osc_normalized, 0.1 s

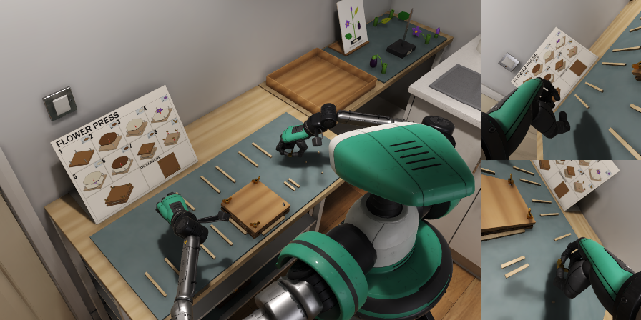R 494 -221 70, 1 0 -100, 85 53 1, 2, tips 17 34 106, 19 57 108, 7 45 63, -10 42 56, -22 42 51. L 530 249 119, 41 0 -91, -86 32 -39, 14, tips 17 -27 107, 17 -68 108, 6 -43 74, -10 -40 66, -21 -39 60. Base. Camera -199 653 1173, 51 -48 -71, -68 -73 0

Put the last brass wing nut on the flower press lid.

[-0.092, 0.109, 0.003, 0.000, 0.000, 0.000, 0.99, 0.000, 0.000, 0.000, 0.000, 0.000, 0.000, 0.000, 0.000, 0.000, 0.000, 0.000, 0.000, 0.000, 0.000, 0.000, 0.000, 0.000, 0.000, 0.000, 0.000, 0.000, 0.71, 0.000, 0.000, 0.000, 0.000, 0.000, 0.000, 0.000, 0.000, 0.000, 0.000, 0.000, 0.000, 0.000, 0.000, 0.000, 0.000, 0.000, 0.000]
